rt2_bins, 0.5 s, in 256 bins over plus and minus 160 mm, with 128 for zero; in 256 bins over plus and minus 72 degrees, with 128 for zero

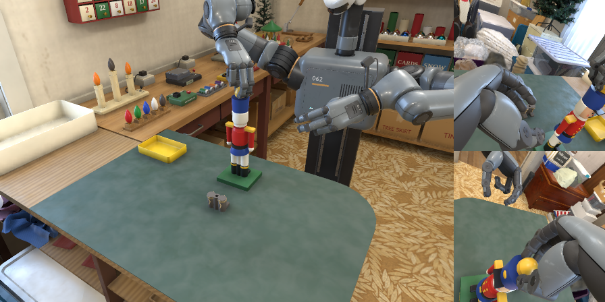R 481 -207 292, -1 0 -100, 67 74 -1, 22, tips 16 28 123, 25 66 124, 6 67 125, -13 40 62. L 493 -20 245, -20 -82 -53, -97 24 -1, 36, tips 17 -20 123, 26 -73 125, 6 -73 124, -13 -41 66. Camera 1259 127 604, -77 -38 -51, -43 90 -1

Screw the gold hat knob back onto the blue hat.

0 128 129 128 128 129 23 235 128 128 128 128 128 128 128 128 128 128 129 125 128 128 128 128 128 128 159 128 128 128 128 128 128 128 128 128 128 128 128
